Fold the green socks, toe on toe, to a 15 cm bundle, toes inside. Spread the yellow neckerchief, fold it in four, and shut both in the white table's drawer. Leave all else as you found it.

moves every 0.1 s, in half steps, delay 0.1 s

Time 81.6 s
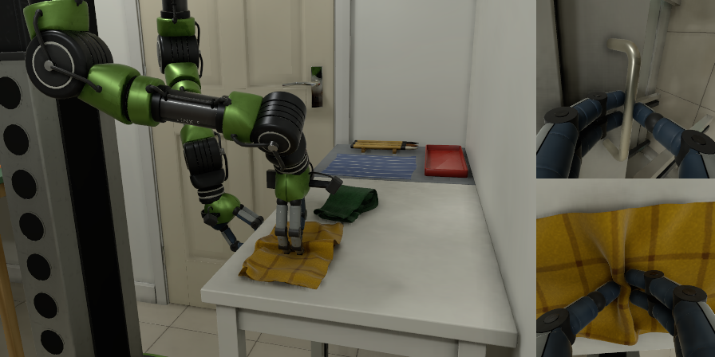C516 R514582445500600499469499405006t500486645i512508647m488510647e427502444 L497604496572565476438576520003t500513645i512493646m488493647e447500570

Rt500505500i500494500m500495500 Lt500478488i500518491
Rt500499500i500499499m500494499 Li500514492m500514493
Rt500506498i500494498m500494498 Li500511495m500510495
Rt500516493i500487494m500487494
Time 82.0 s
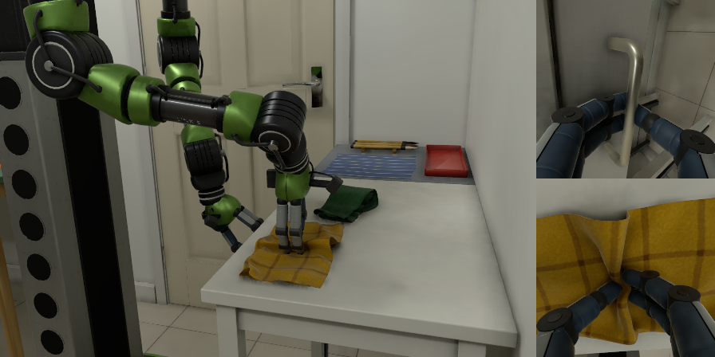C516 R514582445500600499469499405003t500487646i512505648m488509648e427502444 L497605496572565476438576520000t500509643i512500644m488499643e447500569

Rt500524487i500481490m500480490
Rt500524487i500481490m500480490 Li500511494
hold
Rt500522488
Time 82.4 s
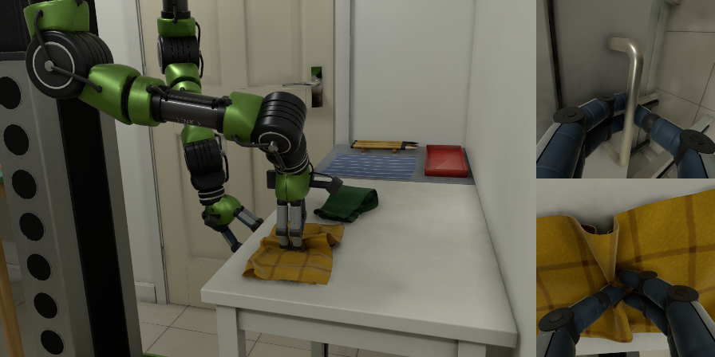C516 R514582445500600499469499405000t500491644i512502646m488504646e427502444 L497605496572565476438576520000t500509643i512500644m488499644e447500569

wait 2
R492466491496500501500 L481492506500500502500
R488430480494500503500 L463492511501500506500
R485398466493500503500 L441492520502500512500
R482386459493502503500 L425492524505500517500
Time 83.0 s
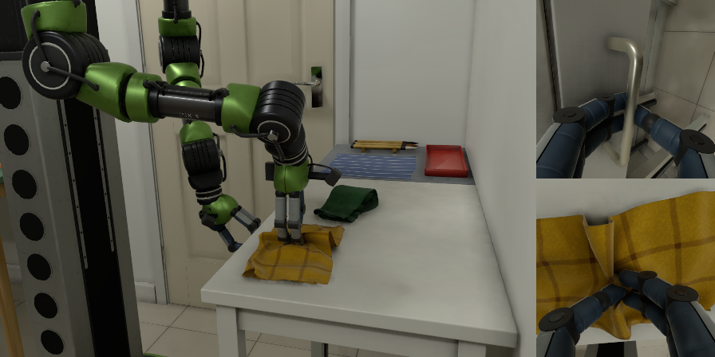C516 R513576444499600497469497405000t500491644i512502646m488503645e425502445 L494605497571566476437575521000t500509643i512500644m488499644e447500570

R478386447489500504500 L414492529506502521500
R475386435485500505500 L410492529506502523500
R473388424483500505500 L408492530507500525500
R474396426483500507500 L408492530509500525500
